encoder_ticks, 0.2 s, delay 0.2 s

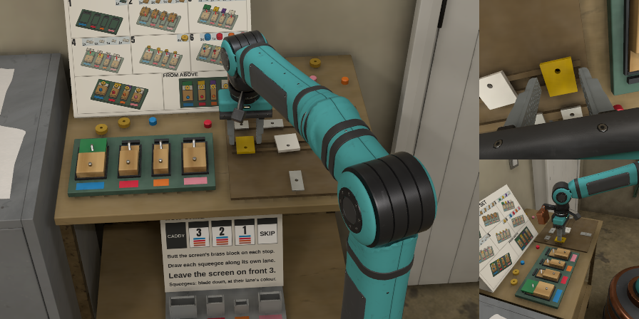R joints 0 -3 109 0 74 18, 615 3 46, 0 0 -100, 31 95 0, 48. Camera -591 485 1211, 68 -26 -69, -37 -93 -1
2044,2010,3288,2049,2890,2258,48

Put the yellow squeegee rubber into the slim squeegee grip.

2044,2014,3305,2049,2870,2259,48
